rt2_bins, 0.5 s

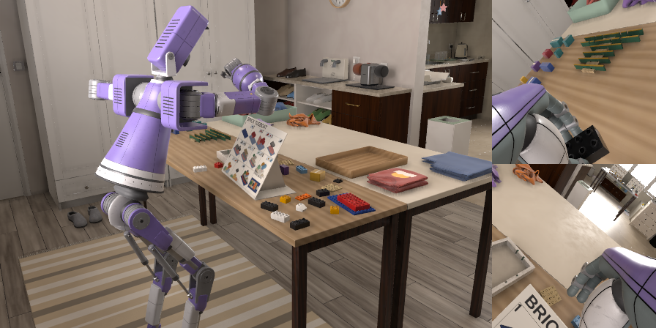R 534 0 1113, 0 0 -100, 100 -5 0, 47, tips 15 16 124, 23 77 125, 7 78 125, -10 40 66. L 397 526 965, 0 0 -100, -70 -71 0, 26, tips 16 -28 124, 23 -68 125, 7 -68 125, -10 -43 56. Base. Camera -885 -1536 1498, 64 71 -30, 74 -67 -3

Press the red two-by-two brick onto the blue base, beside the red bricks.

0 128 128 128 128 128 128 130 128 128 128 128 128 128 128 128 128 128 128 128 128 128 128 128 128 128 226 128 128 128 128 128 128 128 128 128 128 128 128 113 141 143
